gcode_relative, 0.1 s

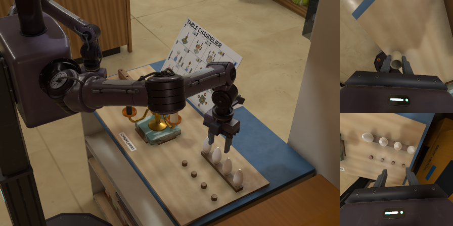R 507 -366 1007, 0 1 -100, 35 -94 -1, 52. L 332 318 854, -1 0 -100, 77 -64 0, 29. Base. Camera -199 -1228 2022, 40 67 -62, 86 -50 1

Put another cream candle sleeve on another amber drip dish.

T1 G91 G1 X-0.2 Y0.4 Z0.2
T2 G91 G1 X0.5 Y-11.3 Z18.2 A0.0 B0.0 C0.0 S0.4
